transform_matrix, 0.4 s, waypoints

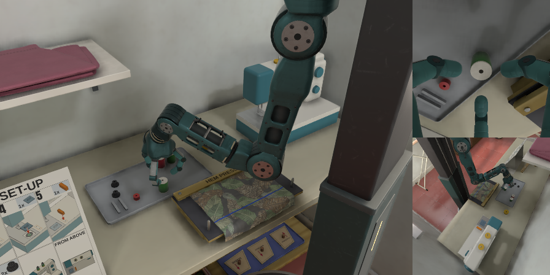R 418 121 63, 0 -1 -100, -100 1 0, 53, tips 0 -35 141, 30 17 140, -31 18 140. Base. Camera -260 671 771, 56 -62 -55, -75 -66 -2
matrix: -0.011 -1.000 0.000 0.418 -1.000 0.011 -0.009 0.121 0.009 0.000 -1.000 0.063; gripper: 0.053; thumb: 0.000 -0.035 0.141; index: 0.030 0.017 0.140; middle: -0.031 0.018 0.140
base: 0.000 0.000 0.000

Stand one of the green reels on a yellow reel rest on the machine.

matrix: -0.004 -1.000 -0.003 0.418 -1.000 0.004 -0.003 0.122 0.003 0.003 -1.000 0.057
